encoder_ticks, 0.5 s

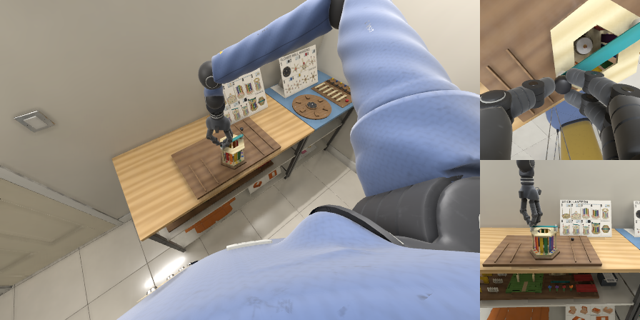R joints 102 30 -121 110 -63 1 -79, 699 -130 212, 0 0 -100, -40 -92 0, 12, tips 0 -18 176, 15 17 178, -15 17 178. Torso joints 859. Base. Head -20 55. Camera 126 -30 883, 53 -19 -82, -34 -94 0
3204,2388,669,3296,1333,2057,1146,12,0,-18,176,15,17,178,-15,17,178,859,0,0,2048,1822,2675

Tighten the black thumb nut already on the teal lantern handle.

3153,2409,735,3286,1280,2031,1771,0,0,-12,174,15,12,176,-15,11,176,866,0,0,2048,1824,2675
